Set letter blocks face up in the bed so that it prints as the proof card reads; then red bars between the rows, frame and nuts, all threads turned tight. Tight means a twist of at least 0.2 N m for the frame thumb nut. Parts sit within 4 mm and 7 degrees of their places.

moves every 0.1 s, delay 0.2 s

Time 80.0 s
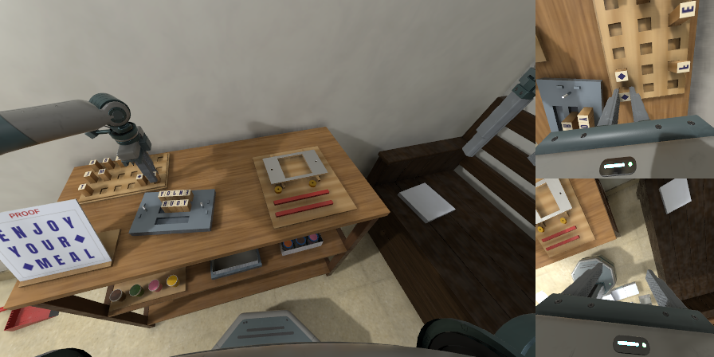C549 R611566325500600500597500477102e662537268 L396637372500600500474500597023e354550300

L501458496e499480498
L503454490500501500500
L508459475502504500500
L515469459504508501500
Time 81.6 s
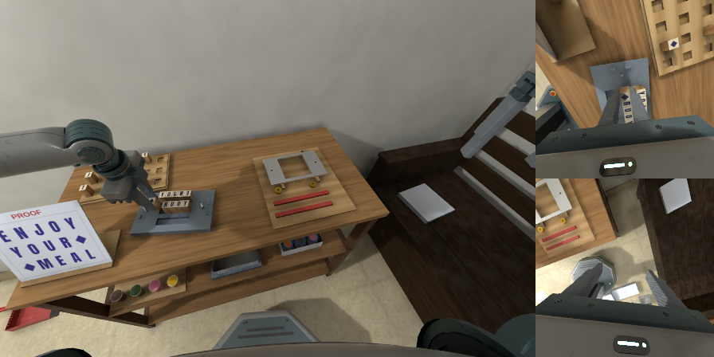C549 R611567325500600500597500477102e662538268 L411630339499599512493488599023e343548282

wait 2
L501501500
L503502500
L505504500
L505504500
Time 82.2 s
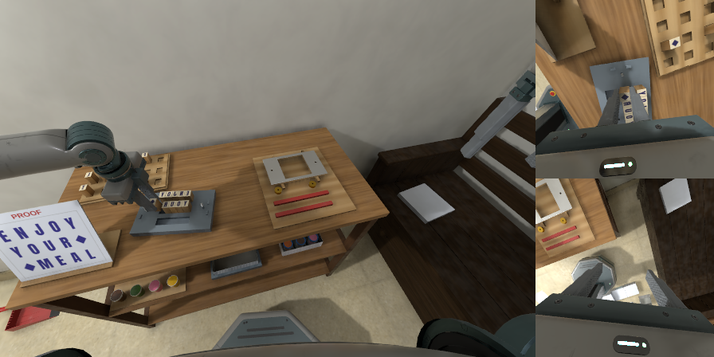C549 R611567325500600500597500477102e662538268 L411631339499599512493488599023e344549283

L505504499
L503505499
L502506499
L500506498
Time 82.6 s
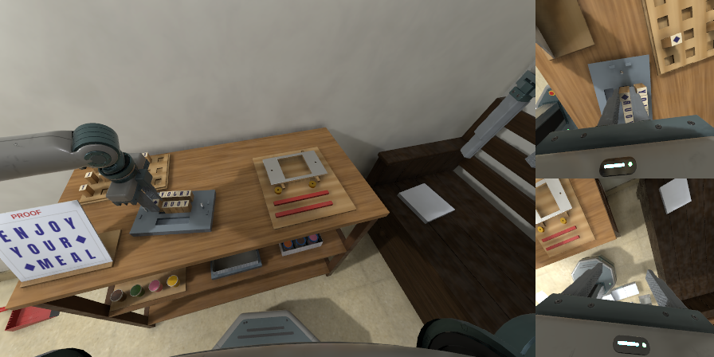C549 R611567325500600500597500477102e662538268 L413632339499599512493488599023e344550284

L500504497
L499502497498500500500
L499500498495500500500
L499500500492500500500
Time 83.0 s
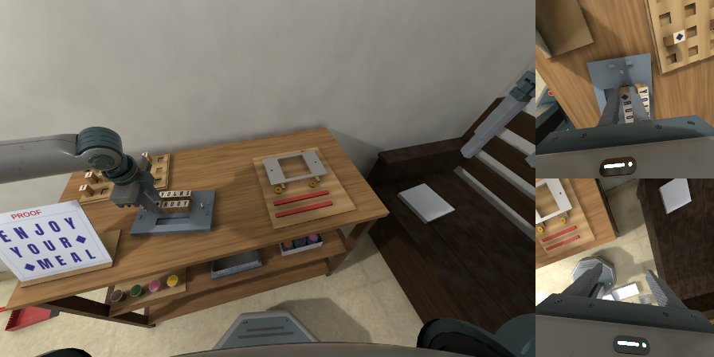C549 R611567325500600500597500477102e662538268 L413634339499599512493488599023e344550285

L500501501490500500500
L500503501492500500500
L500504500495500500500
L500505500
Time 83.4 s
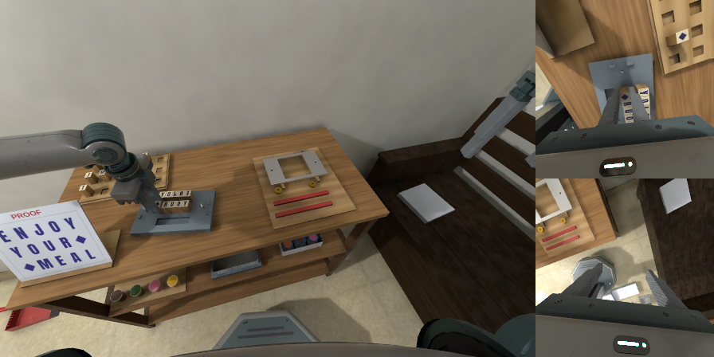C549 R611567325500600500597500477102e662538268 L413635339499600503493497600023e347550288

L500505500
hold
hold
hold
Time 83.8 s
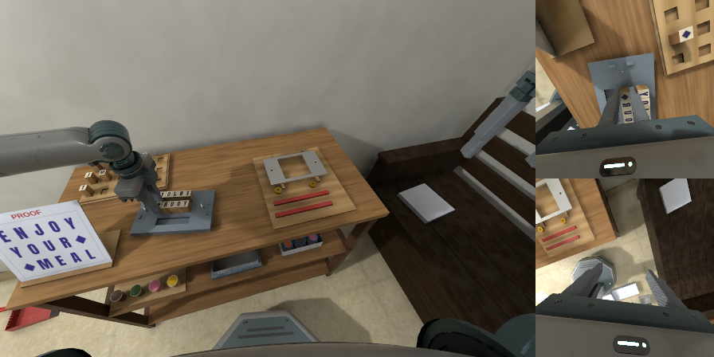C549 R611567325500600500597500477102e662538268 L413636339499600500493500600023e347551290

hold
L500500499500500500510
L500500499500500500506
hold
L499500499
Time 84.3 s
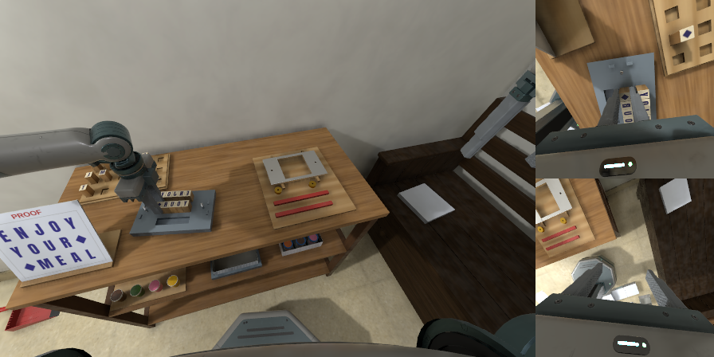C549 R611567325500600500597500477102e662538268 L413637340499600500493500600029e347551290

hold
L499491499
L499478499
L494468506501499500503
L485466515501497500505
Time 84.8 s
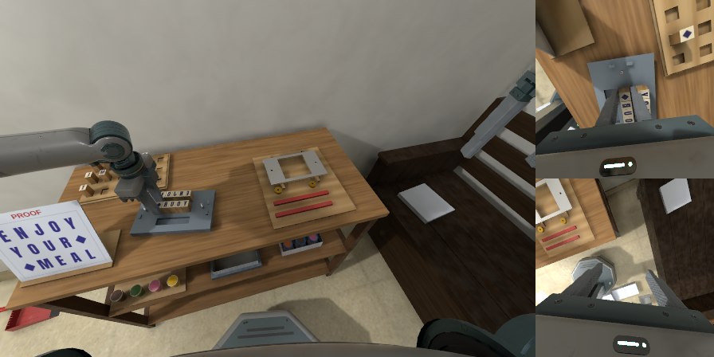C549 R611567325500600500597500477102e662538268 L413635339499600500493500600029e347550289

L471473530500494499500e498487496
L457483545500492499504e501492501
L447492555500491499500e504495506
L443500559500490500500
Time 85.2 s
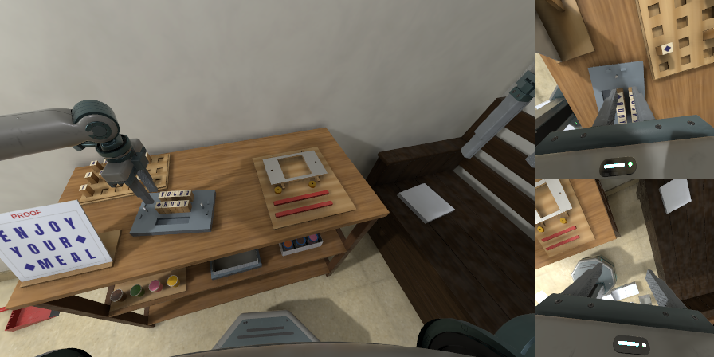C549 R611567325500600501597500477102e662538268 L405625348500600500488500599038e346546288

L449507552500491500500
L460513541501492501500
L474513525501494501500
L486509513501496501503
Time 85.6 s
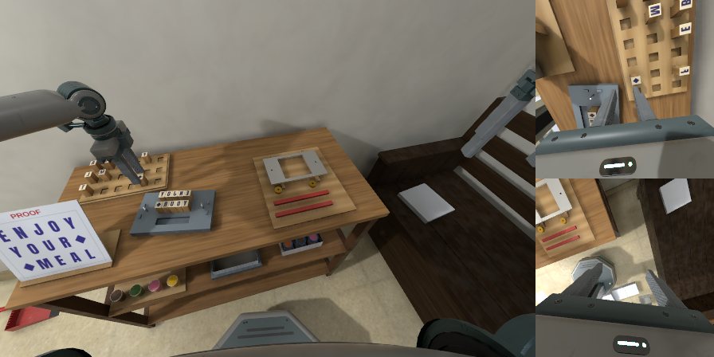C549 R611567325500600500597500477102e662538268 L389626365501600499478501597038e349546291

hold
hold
L500500499501500500500
L500500499
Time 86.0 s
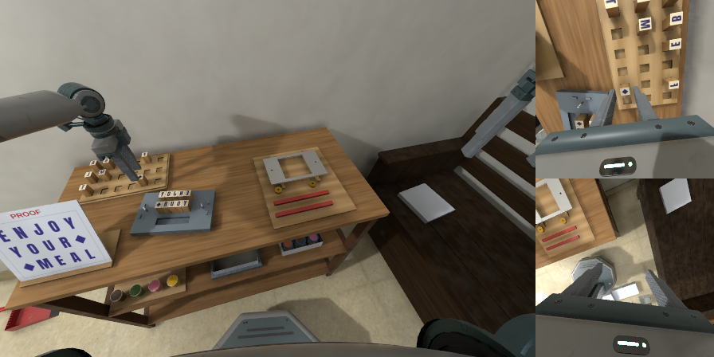C549 R611567325500600501597500477102e662538268 L385629369500600499474501597041e349547293

hold
hold
L500508499500500500497
L500516499500500500493
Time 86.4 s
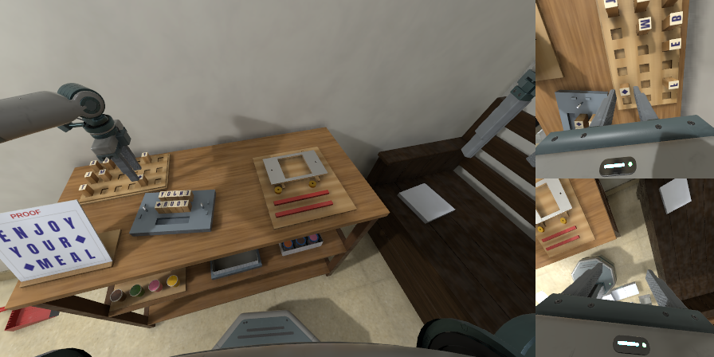C549 R611567325500600500597500477102e662538268 L386629369500600500475500597041e349548292

L500522499
L500521499
L500515499
L500508499
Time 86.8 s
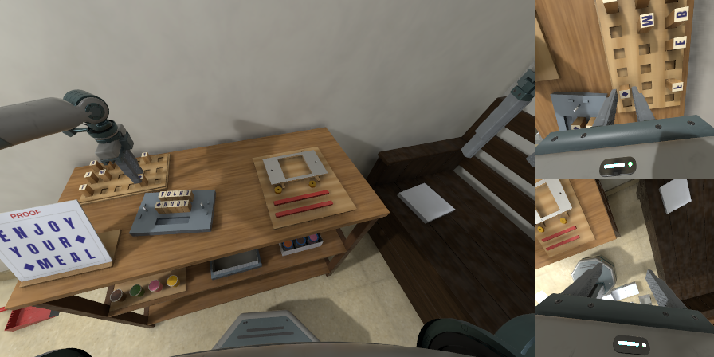C549 R611567325500600500597500477102e662538268 L386635369500600500475500597034e350550293

hold
L500500499500500500481
hold
hold
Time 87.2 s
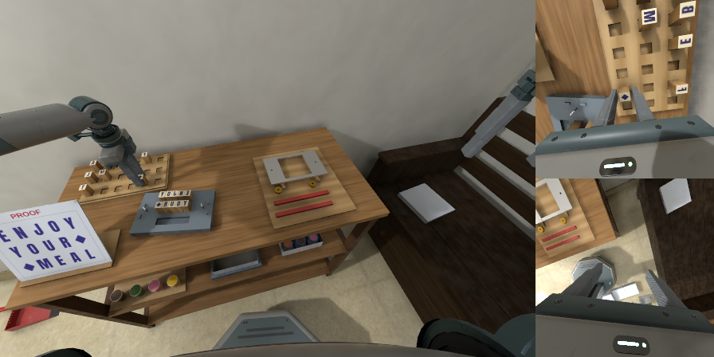C549 R611567325500600500597500477102e662538268 L386637369500600500475500597023e350551293

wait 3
L500486499
L500472499e499488498
L501460498e499482498
L505455494e498480496
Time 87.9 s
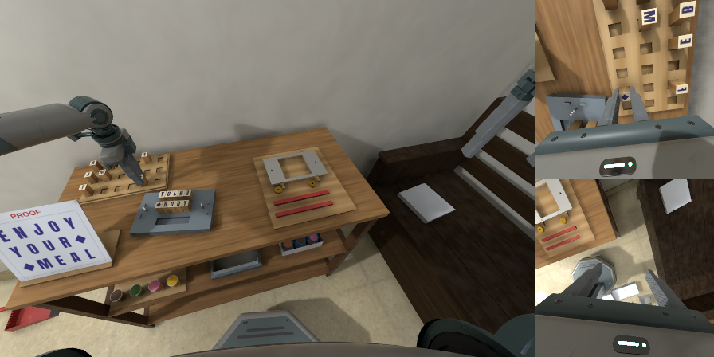C549 R611567325500600500597500477102e662538268 L386635369500600500475500597023e350550293

L517460484501502501500e497483494
L530467474503504501500e495486491
L543479462503506501500e493491488
L552488453504507500500e495495491
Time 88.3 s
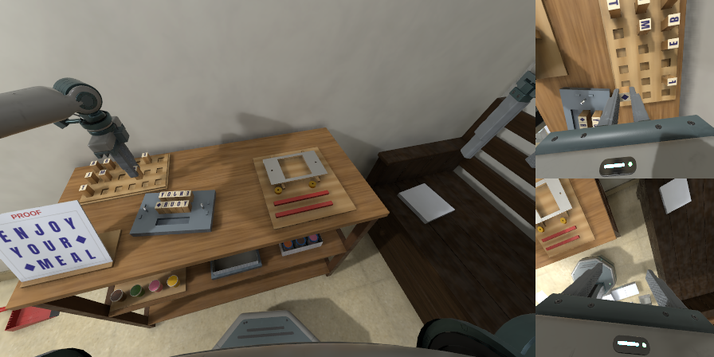C549 R611567325500600500597500477102e662538268 L389622366500600501475499597023e348544290

L557496448504507500500e497497494
L560499446504507500500
L561501446503507500500
L560502447503507500500
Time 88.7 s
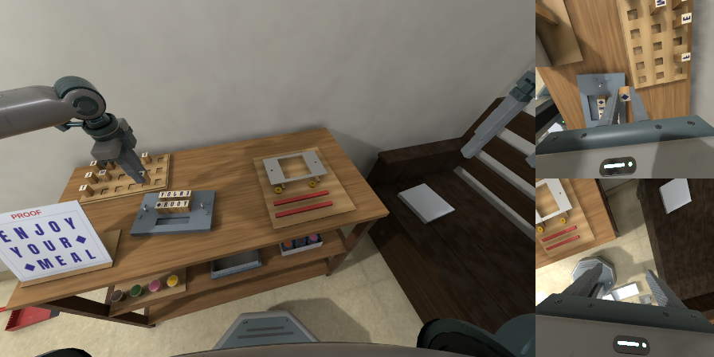C549 R611567325500600500597500477102e662538268 L405618352498600507483493598023e347542288

L554507453503507500500
L545512460503506499500
L532518472
L521522483
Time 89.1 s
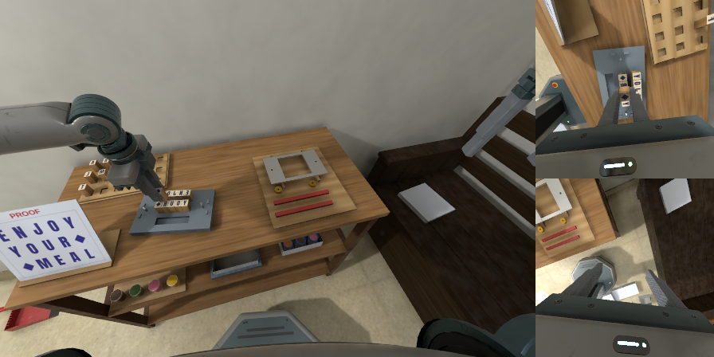C549 R611567325500600500597500477102e662537268 L424619336498599511490489599023e349542293

L512524491
L507523496500501500500
L503517497
hold
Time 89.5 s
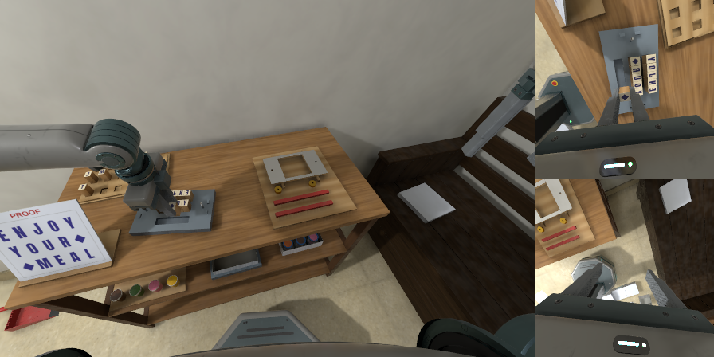C549 R611567325500600500597500477102e662537268 L431626331499599512493488599023e352547297

L500503499
hold
hold
hold
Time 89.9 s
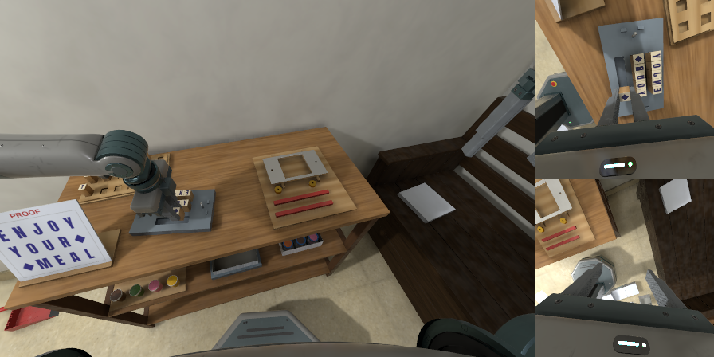C549 R611567325500600500597500477102e662537268 L432629330499599512493488599023e352548297

hold
L500500499
L502502499
L503504499
L504505500
L503506500
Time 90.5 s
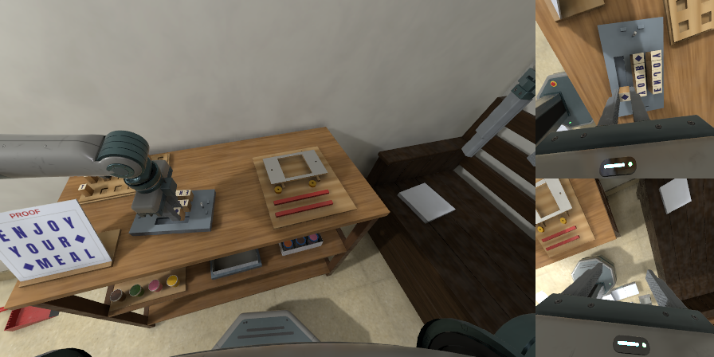C549 R611567325500600500597500477102e662537268 L432630330499599512493488599023e353549298

L502507499
L501507499
L500505498
L500502497499500500500
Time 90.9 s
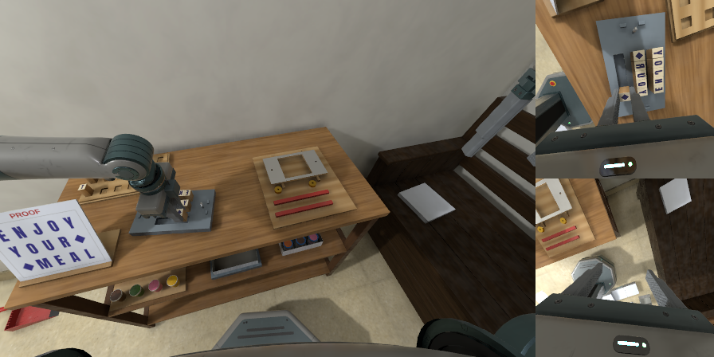C549 R611567325500600500597500477102e662537268 L433632331499599512493488599023e354550299

L499501498496500500500e503496504
L499500499493500500500
L499501501491500499500
L500502501491500499500
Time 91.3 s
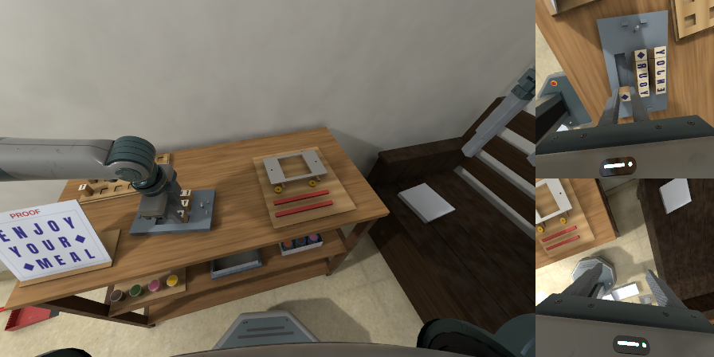C549 R611567325500600501597500477102e662538268 L433634330499600508493491599023e354550300

L501503501
L502504500
L501505500
L501505499
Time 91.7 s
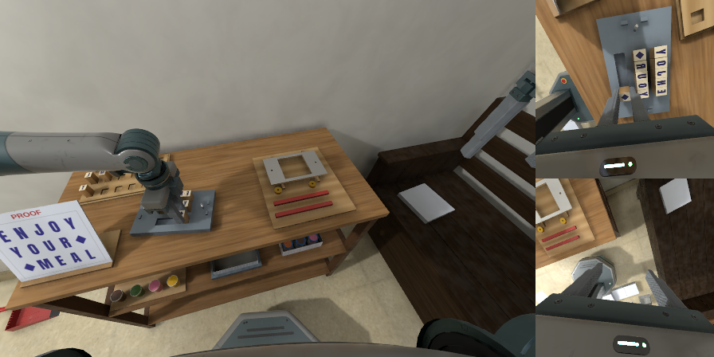C549 R611567325500600500597500477102e662538268 L433635331499600501493499600023e356550302

hold
hold
hold
hold
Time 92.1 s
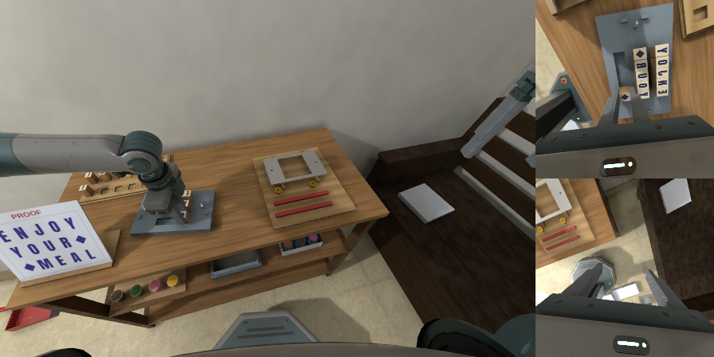C549 R611567325500600500597500477102e662538268 L434636331499600500493500600023e356551302

L500500499500500500510
L500500499500500500506
hold
L499492500
L499479500
L492469503500499500500
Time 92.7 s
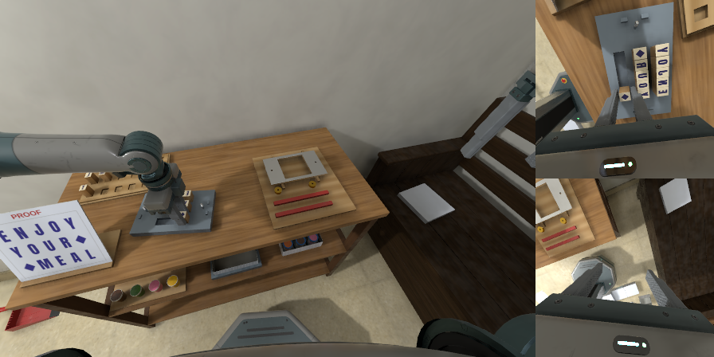C549 R611567325500600500597500477102e662538268 L434637331499600500493500600029e356551302

L482467508
L464473517500497500503
L446482526500496500504
L432490533500496500500e477494465
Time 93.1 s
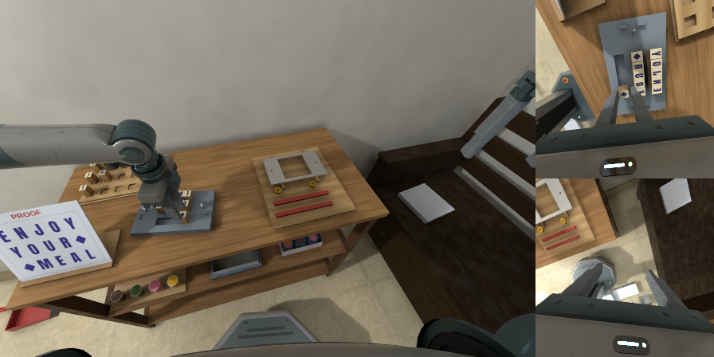C549 R611567325500600500597500477102e662538268 L430628333499600500493500600029e353546298

L425495537500496500500
L423498538500495500500
L422499539500495500503
L422499539501495500500
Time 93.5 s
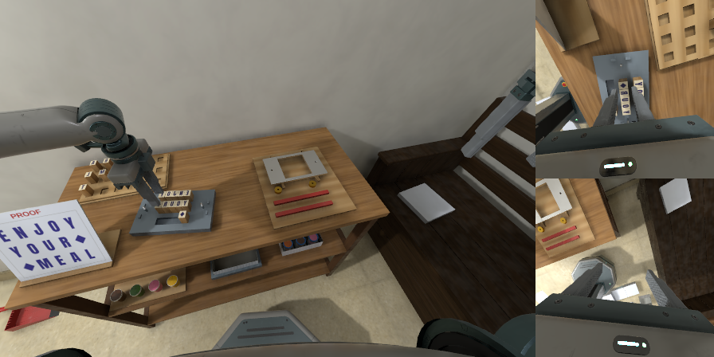C549 R611567325500600500597500477102e662538268 L410624344500600500488500599033e346544287

L422500539501495501500e496501493
L421500539501495501500e499499498
L422500539501495501503
L423501539501495501500
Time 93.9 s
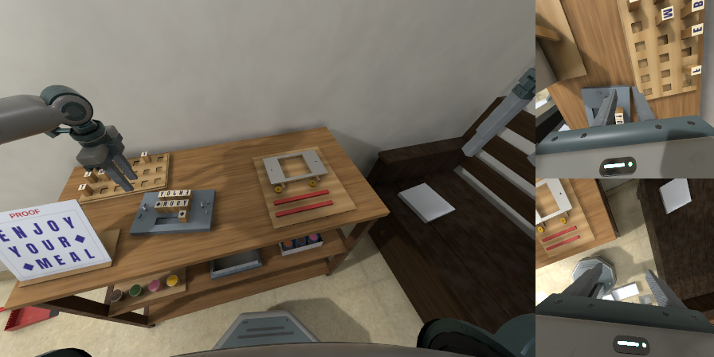C549 R611567325500600501597500477102e662537268 L385624357501600499482501598036e344545283

L425503538501496501500
L436508532501496501500
L451514524
L469513516501498502500
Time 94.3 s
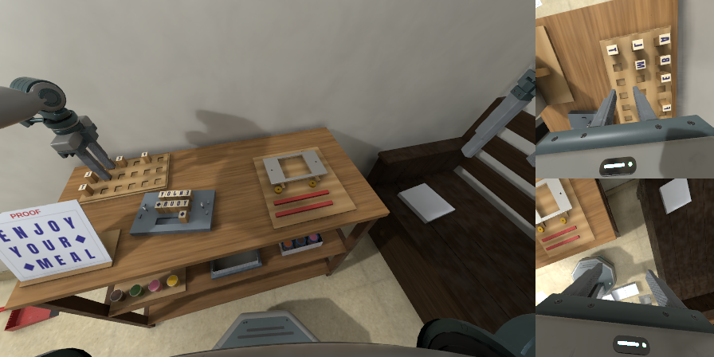C549 R611567325500600501597500477102e662538268 L360625369501600499477501597039e346547287

L484509508
hold
hold
hold
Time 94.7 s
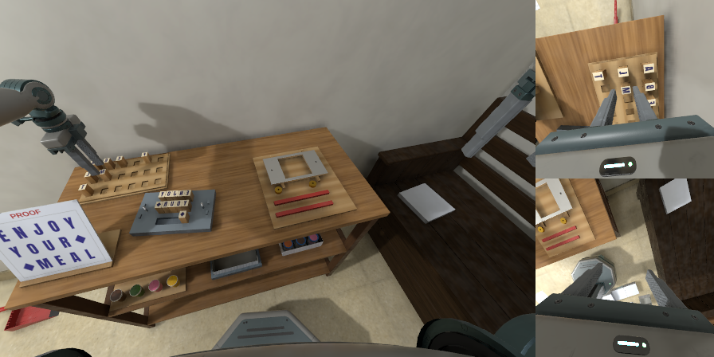C549 R611567325500600500597500477102e662538268 L350628374501600500475501597039e348549290

hold
L500508499
L500517499500500500495e502503504
L501522499e504507506
